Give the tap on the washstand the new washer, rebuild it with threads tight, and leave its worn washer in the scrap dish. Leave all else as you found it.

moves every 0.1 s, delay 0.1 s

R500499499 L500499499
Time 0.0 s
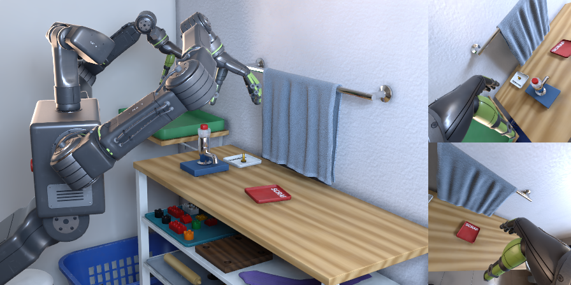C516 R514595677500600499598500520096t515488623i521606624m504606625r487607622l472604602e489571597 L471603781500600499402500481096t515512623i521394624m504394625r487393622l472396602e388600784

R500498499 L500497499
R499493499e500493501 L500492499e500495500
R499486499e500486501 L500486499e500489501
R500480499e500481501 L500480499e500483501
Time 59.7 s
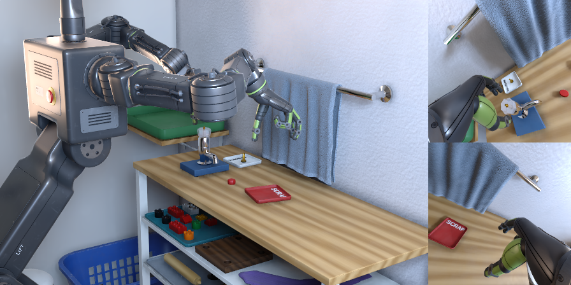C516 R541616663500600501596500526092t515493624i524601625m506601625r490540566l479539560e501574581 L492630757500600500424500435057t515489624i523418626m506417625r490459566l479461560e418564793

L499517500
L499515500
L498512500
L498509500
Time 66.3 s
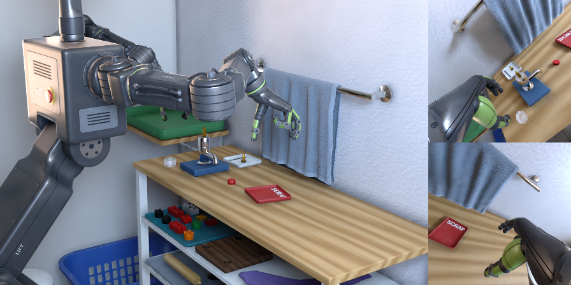C516 R541616663500600500596500526092t515493624i524601625m506601625r490540566l479539560e501574581 L472626765500600500409500459054t515488624i524419626m507419625r490460566l478461559e391561802

L542501483e546498489
L536504485e541501487
L527502488
L519501491
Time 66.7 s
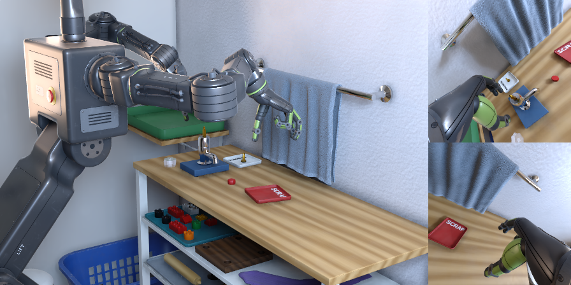C516 R541616663500600500596500526092t515493624i524601625m506601625r490540566l479539560e501574581 L489627759499600500409499459054t515488624i524419626m507419625r490460566l478461559e409561797

L512501494
hold
hold
L498499501500500499500
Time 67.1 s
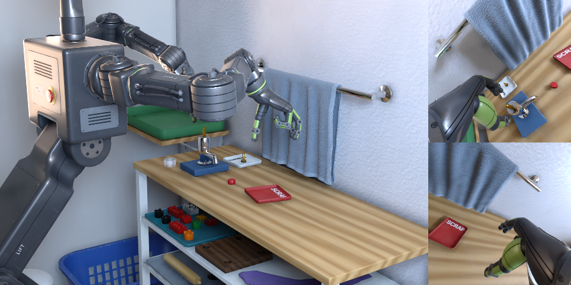C516 R541616663500600501596500526092t515493624i524601625m506601625r490540566l479539560e501574581 L492628757499600500409499459054t515488624i524419626m507419625r490460566l478461559e413561796

hold
hold
L499502501
L499506501
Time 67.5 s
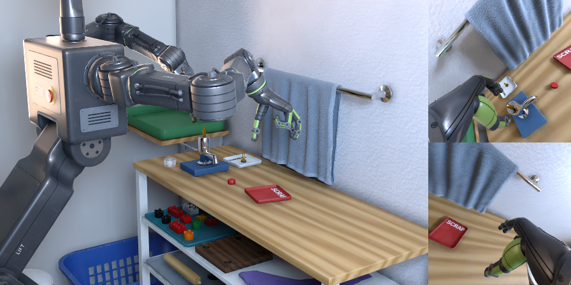C516 R541616663500600501596500526092t515493624i524601625m506601625r490540566l479539560e501574581 L492628757500600500409500459054t515488624i524419626m507419625r490460566l478461559e412562796

L498509501
L498511500
L498514500
L499517500
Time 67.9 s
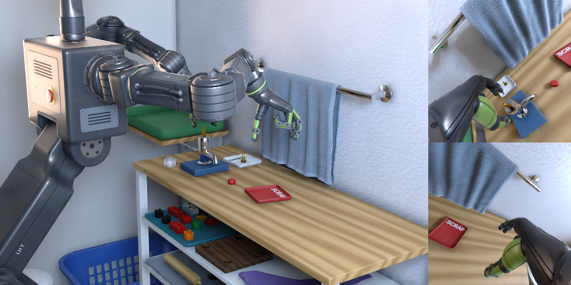C516 R541616663500600501596500526092t515493624i524601625m506601625r490540566l479539560e501574581 L492634757500600500409500459054t515488624i524419626m507419625r490460566l478461559e413565796

L499519500e503509500
L498519500e504509499
L499517500e504509499
L499514500
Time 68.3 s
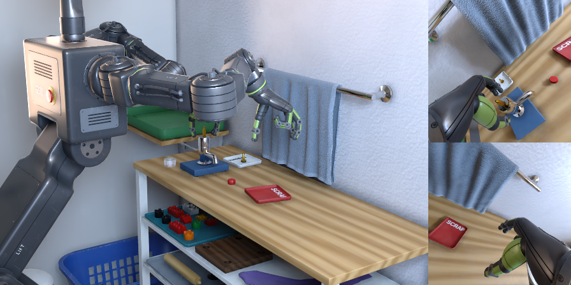C516 R541616663500600501596500526092t515493624i524601625m506601625r490540566l479539560e501574581 L492642757500600500409500458054t515488624i524419626m507419625r490460566l478461559e415569796

L498511500
L499507500
L499504500
hold
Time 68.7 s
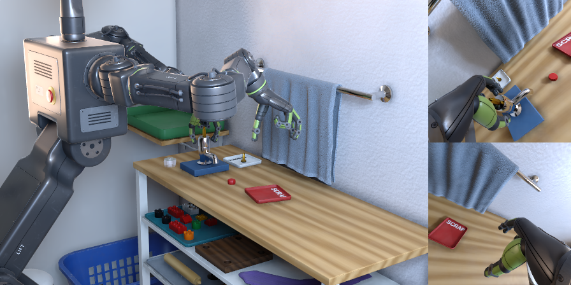C516 R541616663500600501596500526092t515493624i524601625m506601625r490540566l479539560e501574581 L492646757500600500409500458054t515488624i524419626m507419625r490460566l478461559e415572796

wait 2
Lt500495500i500505500m500505500
hold
Lt500495500i500505500m500505500
Lt500496500i500505500m500505500
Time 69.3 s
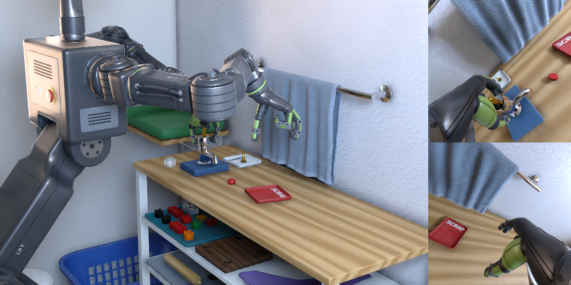C516 R541616663500600501596500526092t515493624i524601625m506601625r490540566l479539560e501574581 L492646757500600500409500458045t515484624i524423626m507423625r490460566l478461559e415572796

Lt500496500i500506500m500505500
Lt500496500i500506500m500505500
Lt500496500i500506500m500505500
Lt500501500i500506500m499500500
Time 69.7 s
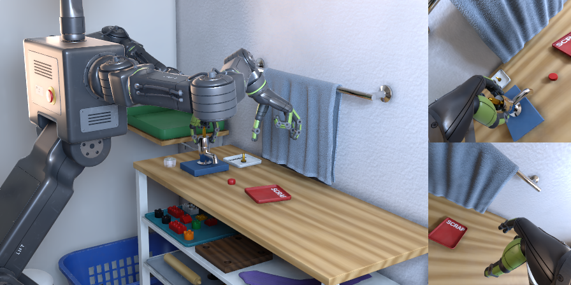C516 R541616663500600501596500526092t515493624i524601625m506601625r490540566l479539560e501574581 L492646757500600500409500458035t515480624i524430626m507429626r490460566l478461559e415572796

Lt500495499i499503499m500502499r500500499
Lt501488498i499505498m500505498r500500497l501500498
hold
Lr500500497l501500497
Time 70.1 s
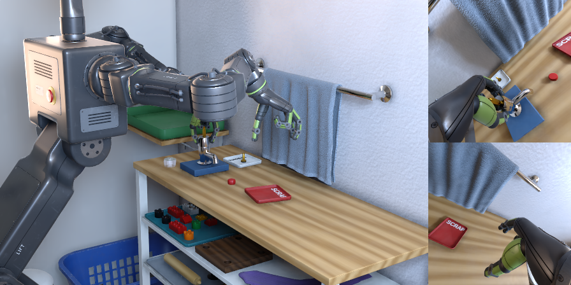C516 R541616663500600501596500526092t515493624i524601625m506601625r490540566l479539560e501574581 L492646757500600500409500458033t515478624i524431625m506429625r491460564l479461558e415572796

L499496501t501488498i499507499m500506499r500500497
L499491500l500500498
L499483500r500500497l500500498
L499476500t501487497m499507498l500499498
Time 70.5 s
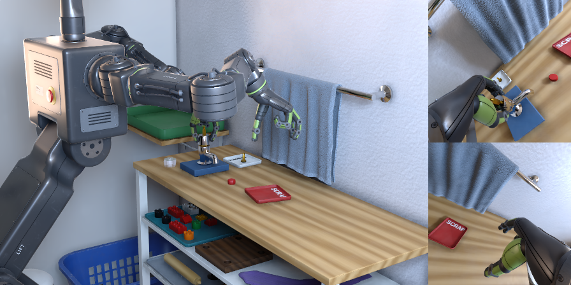C516 R541616663500600501596500526092t515493624i524601625m506601625r490540566l479539560e500574581 L492642757500600500409500458033t515478624i524431626m507430625r491460561l479461555e415570796

L499469500i499507498r499500497l500499498
L499462501t501486497i499508498r499499497l500499498e495477499
L494467509l500499498e486478503
L487482524l500499498
